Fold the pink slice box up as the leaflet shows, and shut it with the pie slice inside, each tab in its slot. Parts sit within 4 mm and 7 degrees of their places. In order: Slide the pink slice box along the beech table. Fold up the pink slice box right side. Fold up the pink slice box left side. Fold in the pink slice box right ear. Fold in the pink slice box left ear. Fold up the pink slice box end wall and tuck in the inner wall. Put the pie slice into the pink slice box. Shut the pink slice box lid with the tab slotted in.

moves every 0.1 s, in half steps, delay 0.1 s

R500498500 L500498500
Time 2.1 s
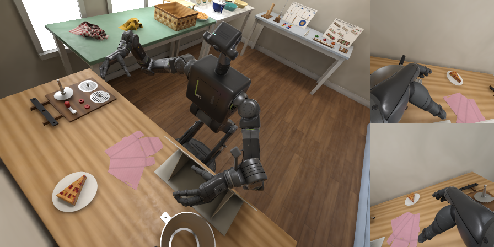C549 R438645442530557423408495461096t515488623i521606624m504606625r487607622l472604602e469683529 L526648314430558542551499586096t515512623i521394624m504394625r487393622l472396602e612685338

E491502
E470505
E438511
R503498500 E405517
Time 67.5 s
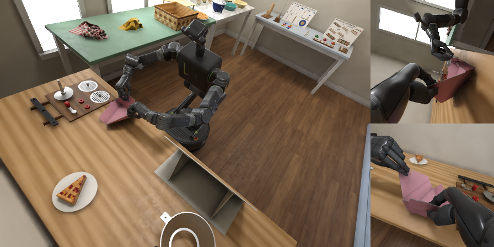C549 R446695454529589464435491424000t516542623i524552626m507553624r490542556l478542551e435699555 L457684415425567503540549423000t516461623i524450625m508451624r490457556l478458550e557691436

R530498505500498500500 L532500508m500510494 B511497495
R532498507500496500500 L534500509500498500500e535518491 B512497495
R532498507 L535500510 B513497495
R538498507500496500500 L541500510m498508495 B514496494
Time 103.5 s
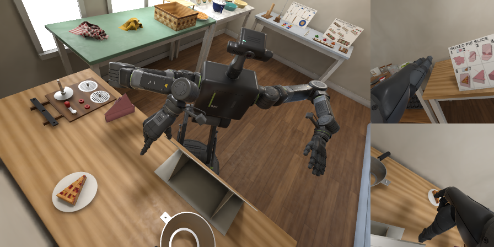C549 R498638341500600500425500434072t515488623i516606624m506544574r490540566l479539559e455614402 L655655351451582471527546584029t555396574i527357597m505347602r482355598l460377585e711632458

hold
hold
hold
hold
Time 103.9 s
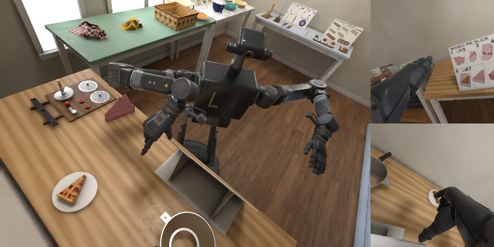C549 R498637341500600500425500434072t515488623i516606624m506544574r490540566l479539559e456614401 L654654352451582471527546584029t555396574i527357597m505347602r482355598l460377585e712632458

hold
hold
hold
E499501
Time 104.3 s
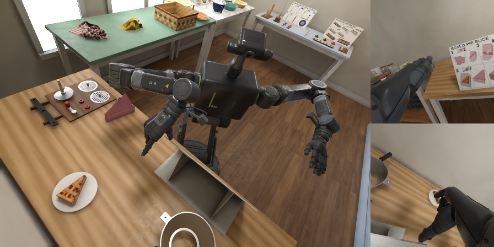C549 R498637341500600500425500434072t515488623i516606624m506544574r490540566l479539559e456614401 L655654352451582471527546584029t555396574i527357597m505347602r482355598l460377585e712632458

E484505
E455513
E421523
E396531
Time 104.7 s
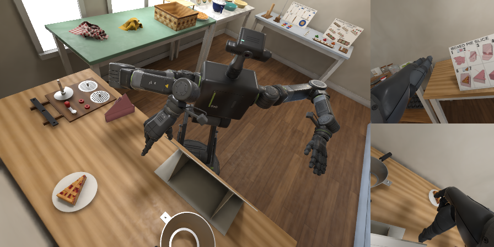C549 R498637341500600500425500434072t515488623i516606624m506544574r490540566l479539559e456614401 L655654352451582471527546584029t555396574i527357597m505347602r482355598l460377585e712632458

E387534
E398530
E427522
hold
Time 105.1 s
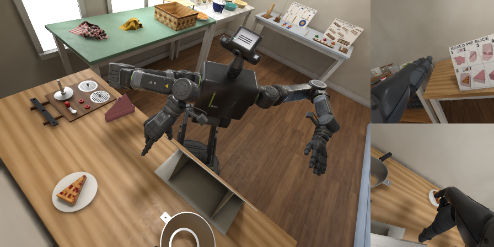C549 R498637341500600500425500434072t515488623i516606624m506544574r490540566l479539559e456614401 L655654352451582471527546584029t555396574i527357597m505347602r482355598l460377585e712632458

hold
hold
hold
hold
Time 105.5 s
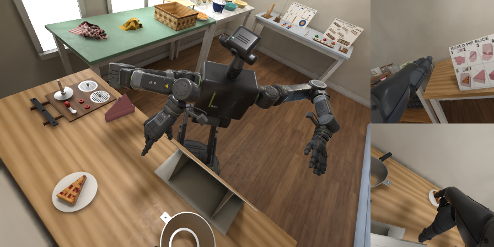C549 R498637341500600500425500434072t515488623i516606624m506544574r490540566l479539559e456614401 L655654352451582471527546584029t555396574i527357597m505347602r482355598l460377585e712632458

hold
R492500497500502500500i500499500
R455504491497514500500t500505501i499494502e487492527
R415510485496526499500t500511501i499491501e478488546
R387512481493534498500t501508501i500491501e475490555
R383516480493534498500t500505500e478502544
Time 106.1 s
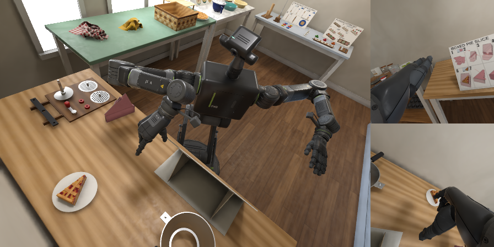C549 R491638339500600499420499441063t515494624i515600625m506544574r490540566l479539559e454613405 L655654351451582471527546584029t555396574i527357597m505347602r482355598l460377585e712632458

R389524477493534498500t500503501i500497501
R394532477493534498500t500514501i500487501m500500498r500500498l500501498
R399544476493534498500t500503500i500496500m501500500r499500500l500501500
R403552475493532501500t500510500i500490500m500500498r500500499l500500499
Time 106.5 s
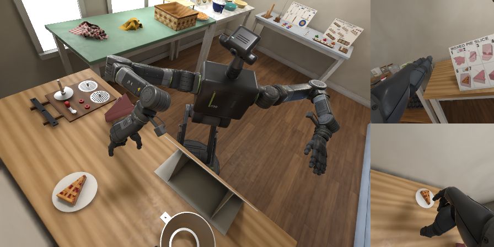C549 R469643335501600494408499461050t515502625i515591626m506544574r490540566l479539559e450615412 L654654352451582471527546584029t555396574i527357597m505347602r482355598l460377585e711632458

R408562475493532501500t500494499i500507499m500500501r500500501l500500501
R413568473493532501500e494522500
R416570473493532498500e499516493
R416570473493532498500
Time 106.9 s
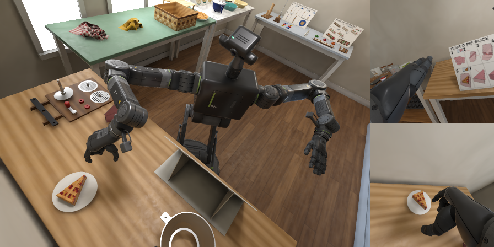C549 R450655330499599490402498482049t515503625i515591626m506544574r490540566l478539559e448621412 L654654352451582471527546584029t555396574i527357597m505347602r482355598l460377585e711632458

R420570475493532498500
R425572475493532501500
R434570475493532501500
R441570477494530500500
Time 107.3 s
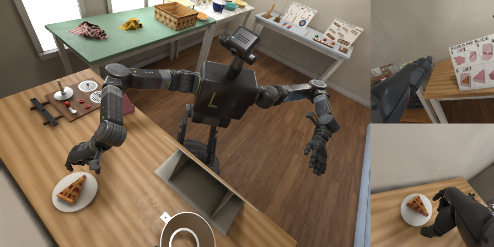C549 R433669325498599486400498505053t515501624i515593625m506544574r490540566l478539559e449625409 L654654352451582471527546584029t555396574i527357597m505347602r482355598l460377585e712632458

R448570478493530498500
R455568480493530498500
R456570481492530500500
R461564482494528500500
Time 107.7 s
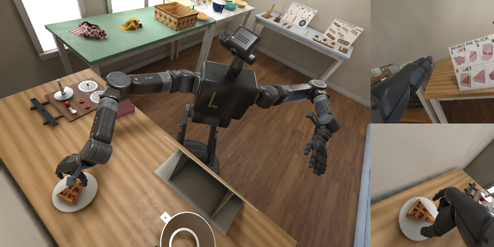C549 R422683320495598483403500526053t515501624i515593625m506544574r490540566l478539559e452630401 L654654352451582471527546584029t555396574i527357597m505347602r482355598l460377585e712632458

R473542490496520501500
R490516496
hold
hold
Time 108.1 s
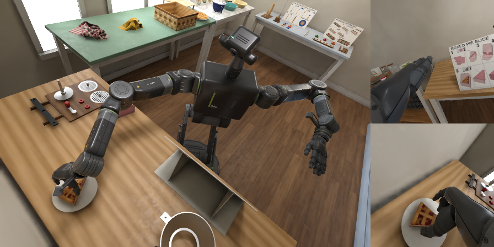C549 R417692318493598481408501539053t515501624i515593625m506544574r490540566l478539559e455635395 L654654351451582471527546584029t555396574i527357597m505347602r482355598l460377585e712632458

hold
hold
R501498499
R500496497
hold
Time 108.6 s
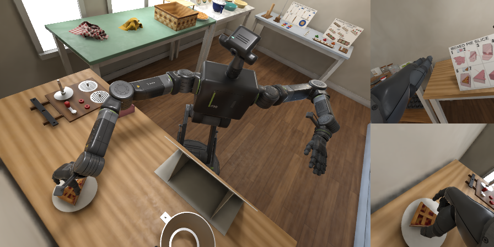C549 R417692318492598480408501538053t515501624i515593625m506544574r490540566l478539559e455635395 L654654351451582471527546584029t555396574i527357597m505347602r482355598l460377585e712632458

hold
hold
R501518499
R501536499
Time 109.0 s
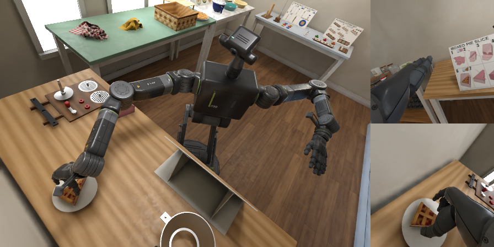C549 R417692317492598480408501538053t515501624i515593625m506544574r490540566l478539559e455635395 L654654351451582471527546584029t555396574i527357597m505347602r482355598l460377585e712632458

R500544500
R500540500
R499536501
R500532500
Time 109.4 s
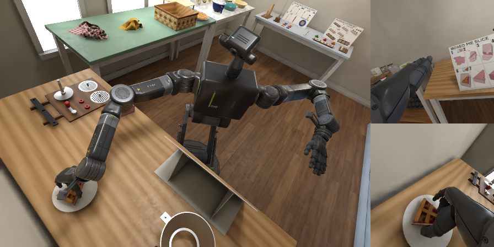C549 R417701317492598481408500538053t515501624i515593625m506544574r490540566l478539559e456638394 L654654351451582471527546584029t555396574i527357597m505347602r482355598l460377585e712632458

R500518500
hold
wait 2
R501500501t500505500i500495500
hold
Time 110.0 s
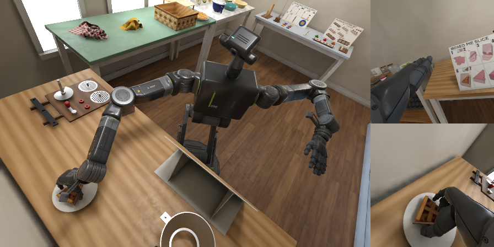C549 R417704317492598480408501538053t515501624i515593625m506544574r490540566l478539559e456640393 L654654351451582471527546584029t555396574i527357597m505347602r482355598l460377585e712632458

Rt500505500i500495500
Rt500505500i500495500
Rt500505500i500495500
Rt500504500i500495500
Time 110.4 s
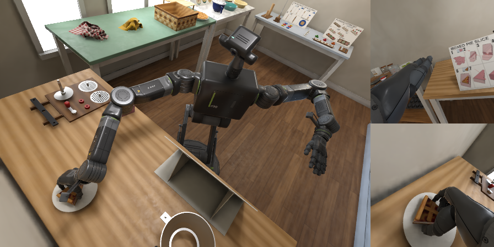C549 R417704317492598480408501538042t515507624i515586625m506544574r490540566l478539559e456640393 L654654351451582471527546584029t555396574i527357597m505347602r482355598l460377585e712632458

Rt500504500i500495500
R500498500t500504500i500499500
Rt500499500i500499500
Rt500504500i500495500m500500499r500500499l501500499
Rt501506500i501492500m500500497r500500497l501500497
hold
Rt501507500i501492500m500500497r500500497
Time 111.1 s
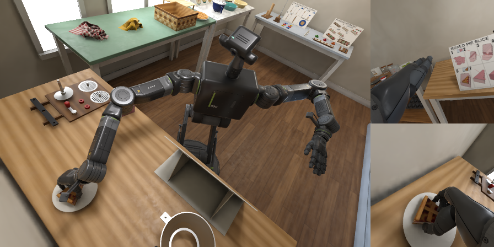C549 R417704317492598480408501538037t515511624i515582625m506544573r490540565l479539558e456640393 L654654351451582471527546584029t555396574i527357597m505347602r482355598l460377585e712632458

R500498500t500508499m500500497r500500497l500500498
Rm500500497l500500498
Rm500500497r500500497l500500498
Ri500493499m500500497l500501498
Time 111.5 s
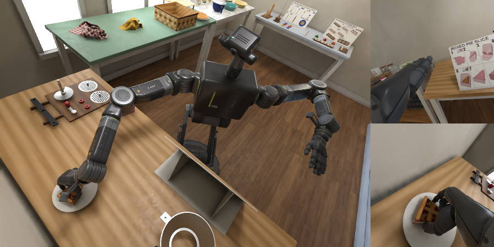C549 R417704317492598480408501538036t515512624i515581626m506544569r490540561l479540555e456640393 L654654351451582471527546584029t555396574i527357597m505347602r482355598l460377585e712632458

hold
Rm500500497r500501499l500501498
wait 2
Rr499501499
Rt501508500i501492500
hold
R501496501500492500500
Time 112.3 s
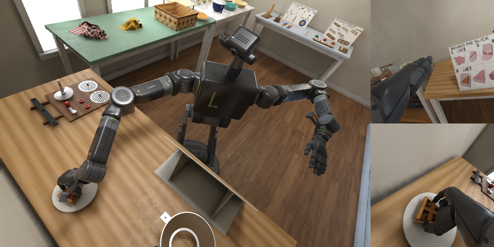C549 R417704317492598480408501538034t515513624i515579625m506544564r490541558l478541552e456640393 L654654351451582471527546584029t555396574i527357597m505347602r482355598l460377585e712632458

R504494501500478500500
R504492501500466500500e475488535
R506494500500462500500e477484536
R507494502500460500500
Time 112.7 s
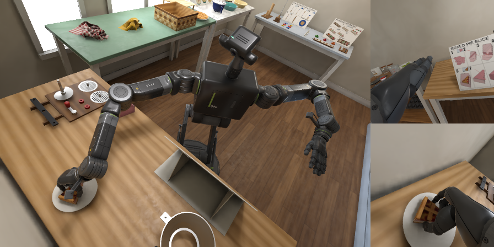C549 R417704317495598480404500527033t515514624i515579626m506544564r490541558l478541552e453639397 L654654351451582471527546584029t555396574i527357597m505347602r482355598l460377585e712632458

R507496502500460500500
R506498503500460500500
R506498503499460499500
R506496503499460499500
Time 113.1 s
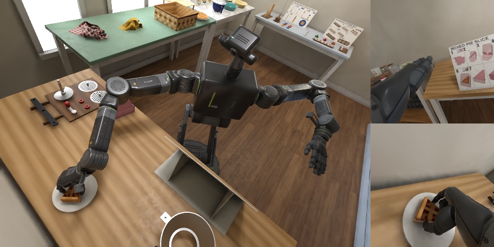C549 R419703318501598480400500496032t515514624i515578626m506544564r490541558l478541552e449638405 L654654351451582471527546584029t555396574i527357597m505347602r482355598l460377585e712632458

R506496503500460500500
R507498502500460500500
R506498503500460500500
R506498503500462500500
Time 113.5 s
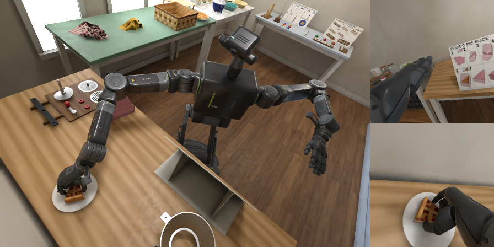C549 R420703318507598481405501469032t515514624i515578626m506544564r490541558l478541552e446638412 L654654352451582471527546584029t555396574i527357597m505347602r482355598l460377585e712632458

R506496503500462500500
R506498503499462499500
R506498503499460499500
R504498504500460500500t500508499i500492499m500501500r500501499
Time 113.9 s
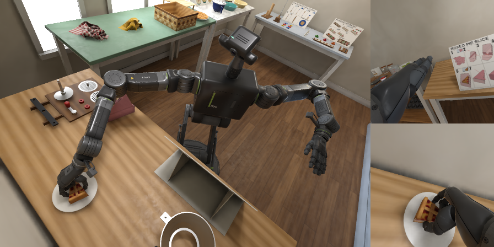C549 R421703319512598483416501445032t515514624i515578626m506544564r490541558l478541552e444639417 L654654352451582471527546584029t555396574i527357597m505347602r482355598l460377585e712632458

R506496506500460500500
R506498506500462500500
R504498504500460500500
R504498504500460500500e499498504
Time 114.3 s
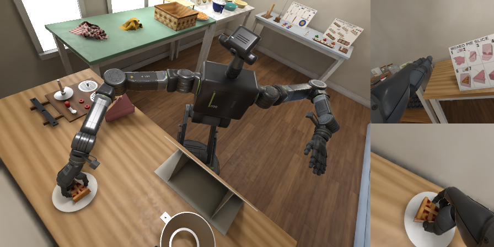C549 R423703320516598487434501425032t515515624i515578626m506545564r490542557l478541552e443640421 L654654352451582471527546584029t555396574i527357597m505347602r482355598l460377585e712632458

R503500506500462500500
R503500503500470500500
R501502501
hold
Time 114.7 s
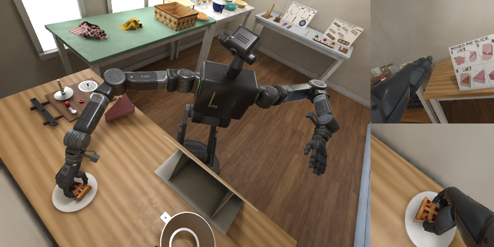C549 R423704321519598491453501412032t515515624i515578626m506545564r490542557l478541552e443640421 L654654352451582471527546584029t555396574i527357597m505347602r482355598l460377585e712632458

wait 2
Rt500504500i501496500
Rt500499500i500500501
Ri500501500
Rt500498500i500501500
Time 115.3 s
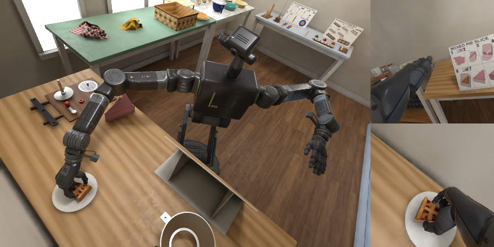C549 R423704321519598491454501411032t515514624i515578626m506545564r490542557l478541552e443640421 L654654352451582471527546584029t555396574i527357597m505347602r482355598l460377585e712632458

Rt500498500i500502499
Rt500497500i500503500
Rt500493500i500508500m500499504r500498502l500499502
Rt500488500i500513500m500499507r500499504l500499504
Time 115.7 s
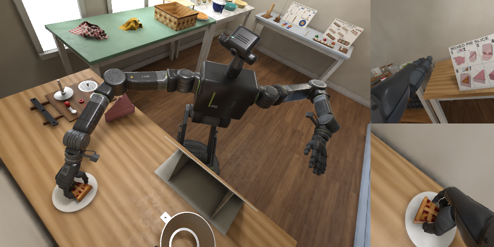C549 R423704321519598491454501411038t515511624i515582626m506545564r490542557l478541552e443640421 L654654352451582471527546584029t555396574i527357597m505347602r482355598l460377585e712632458

Rm500499507l500499503
Rm500500505r500500502l501498503
Rm500500503r500500502l501499503
Rm500500502r500500502
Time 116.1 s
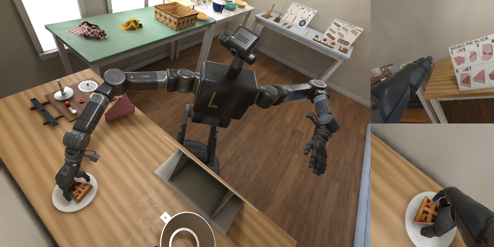C549 R423704321519598491454501411054t515500624i515594626m506544572r490541561l478539556e443640421 L654654352451582471527546584029t555396574i527357597m505347602r482355598l460377585e712632458

Rr500500502
Rr500500502l500500502
R504500499504500507500r500500502
R509498497508498520500r500500502
R513496493514498531500
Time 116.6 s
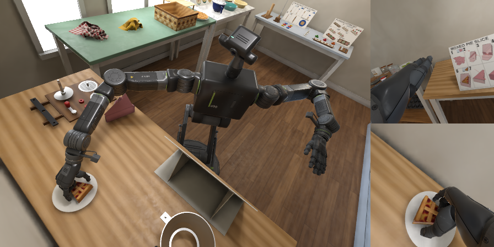C549 R423704321516598493454501411054t515499624i515594626m506544574r490541565l478539559e443640421 L654654352451582471527546584029t555396574i527357597m505347602r482355598l460377585e712632458

R513496490516500534500r500499501
R513496490518500536500
R513498490518500536500
R513498490518500536500
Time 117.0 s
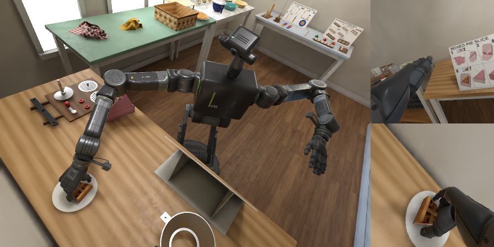C549 R425704320493600504454500411054t515499624i515594626m506544574r490540566l478539559e444638417 L654654352451582471527546584029t555396574i527357597m505347602r482355598l460377585e712632458

R513498493516500534500e513484465
R513498493515500536500e515486463
R511498492515500536500
R510498493514500528500
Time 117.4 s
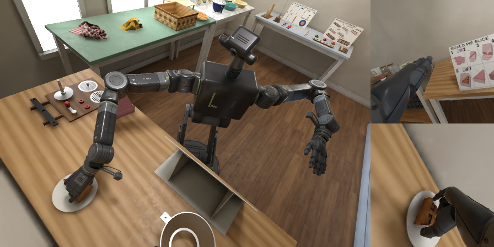C549 R426703319469594514454498411054t515499624i515594626m506544574r490540566l478539559e446636411 L654654352451582471527546584029t555396574i527357597m505347602r482355598l460377585e712632458

hold
hold
hold
hold
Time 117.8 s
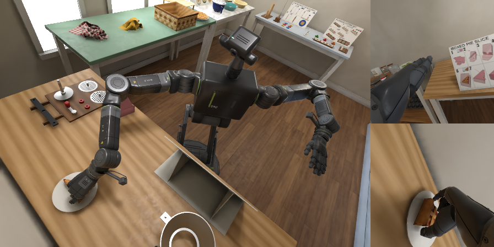C549 R427703319461590519454498411054t515499624i515594626m506544574r490540566l478539559e448636406 L654654351451582471527546584029t555396574i527357597m505347602r482355598l460377585e712632458

R499502501
R497504503
hold
hold
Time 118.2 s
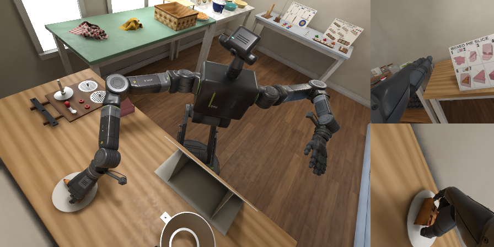C549 R426704319461590519454499411054t515499624i515594626m506544574r490540566l478539559e448636407 L654654352451582471527546584029t555396574i527357597m505347602r482355598l460377585e711633458

hold
Rt500503500i500498500
Rt500505500i500496500
Rt500505500
Rt500505500i500496500
Rt500505500i500496500
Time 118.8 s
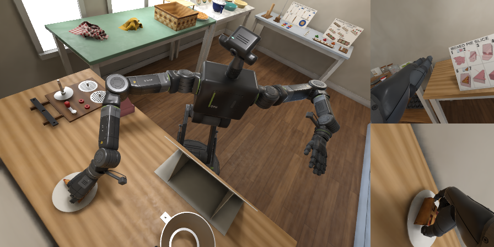C549 R426704319461590519454499411048t515504624i515590626m506544574r490540566l478539559e448636407 L654654352451582471527546584029t555396574i527357597m505347602r482355598l460377585e712633458

Rt500499500i500496500
R500498500t500498500i500496500
Rt500501500i501500500
Rt500507500i500496500m500500499r500500499l501501499
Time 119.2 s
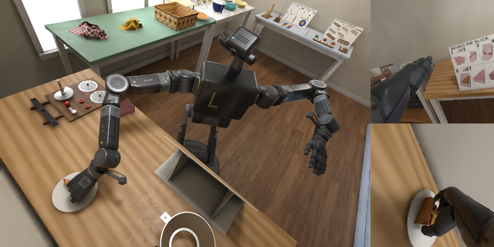C549 R426704319461590519454499411046t515504624i515586626m506544574r490540566l478539559e448636407 L654654352451582471527546584029t555396574i527357597m505347602r482355598l460377585e712633458

Rt500511500i500493500m500500497r500500497l501500497
Ri500493500l501500497
Rt500509500i501491500m500500497r500500497l501500497
Rm500500497r500500497l501501497
Rm500500497
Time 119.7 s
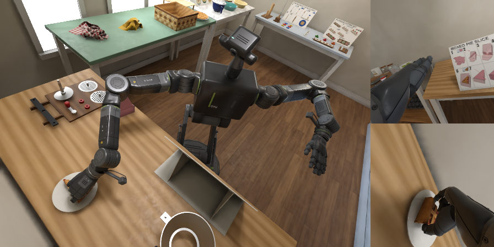C549 R426704319461590519454499411041t515508624i515585626m506544570r490540562l479539556e448636407 L654654352451582471527546584029t555396574i527357597m505347602r482355598l460377585e712633458

Rt500508500m500500497r500500497l500500498
Rm500500497l500500498
Rt500509500i500492500m500500497r500501497
hold
Rm500501497r500501498l500501499
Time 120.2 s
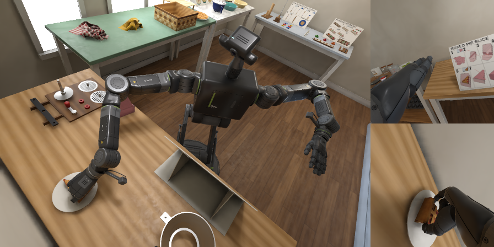C549 R426704319461590519454499411039t515510625i515584626m506544565r490540558l479540553e448636407 L654654352451582471527546584029t555396574i527357597m505347602r482355598l460377585e712633458

hold
hold
R500490500i501492499r500501499l500501499
R500482500
R500472500
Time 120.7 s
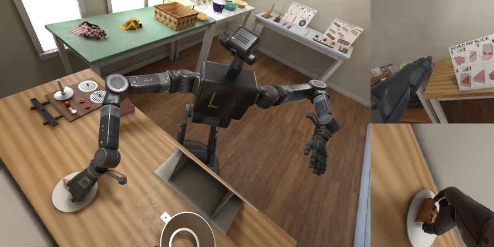C549 R426703319461590519454499411038t515510625i515582626m506545563r490541557l478541551e448636407 L654654351451582471527546584029t555396574i527357597m505347602r482355598l460377585e712633458

R501468501t500509499r499501499
R501460501
R500454500
R500448500
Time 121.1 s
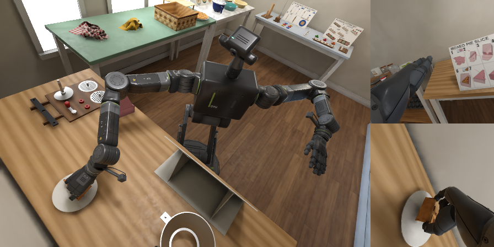C549 R426696319461590519454499411037t515512624i515582625m506545563r490542556l478541551e448634408 L654654351451582471527546584029t555396574i527357597m505347602r482355598l460377585e712633458

R501450499
R501466499
hold
R500496500
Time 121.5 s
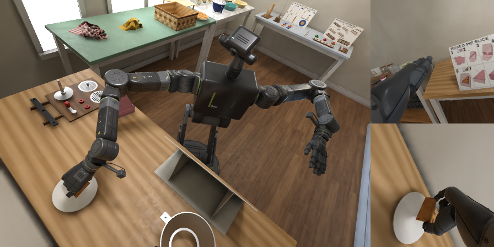C549 R426689319461590519454499411036t515512624i515582625m506545563r490542556l478541551e447632409 L654654352451582471527546584029t555396574i527357597m505347602r482355598l460377585e712632458

Rt500509499i500490499r500501500
hold
R507482507500492500500
R520456520500478500500
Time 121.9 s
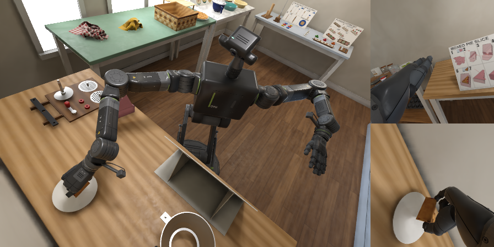C549 R426689319461590519455499411035t515513624i515581625m506545563r490543556l478541551e447632409 L654654351451582471527546584029t555396574i527357597m505347602r482355598l460377585e712633458

R529434530500466500500e478488560
R535430539500462500500e481492566
R539434540500462500500
R539442543501462501500
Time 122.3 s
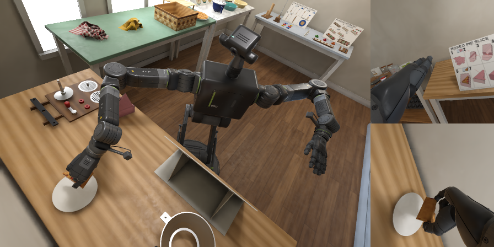C549 R432677325457590509476498403035t515513624i515581625m506545563r490543556l478541551e444631419 L654654352451582471527546584029t555396574i527357597m505347602r482355598l460377585e712632458

R542446543500462500500
R545450546500462500500
R547454549501462499500
R550456552501462499500
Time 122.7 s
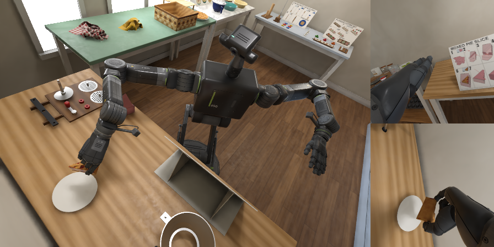C549 R440666333456590497502498400034t515513624i515581625m506545563r490543556l478541551e441633432 L654654352451582471527546584029t555396574i527357597m505347602r482355598l460377585e712632458

R549456553501462499500
R549456553501462499500
R538466539501470499500
R521482519
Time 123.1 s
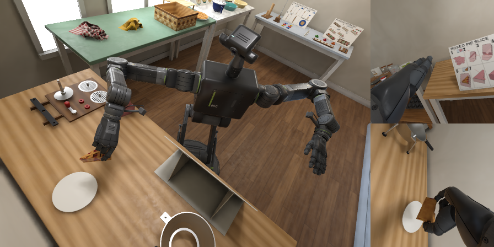C549 R450658344458590486527498404034t515513624i515581625m506545563r490543556l478541551e440636443 L654654352451582471527546584029t555396574i527357597m505347602r482355598l460377585e712632458

hold
hold
R500498497
hold
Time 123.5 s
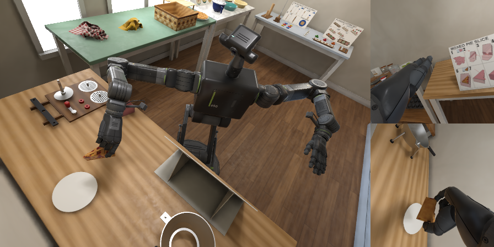C549 R451657345459590485531498405034t515513624i515581625m506545563r490543556l478541551e440637444 L654654352451582471527546584029t555396574i527357597m505347602r482355598l460377585e712632458

B496497497
B488492491
B478486484
B469481478
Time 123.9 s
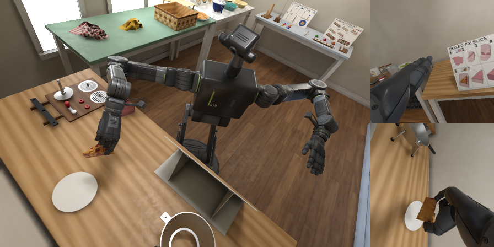C549 R448657349459590487529499404034t515514624i515581625m506545563r490543556l478541551e439637448 L651655352450582472528546584029t555396574i527357597m505347602r482355598l460377585e710632459

B462477472
B456473467
B449470463
B444467460
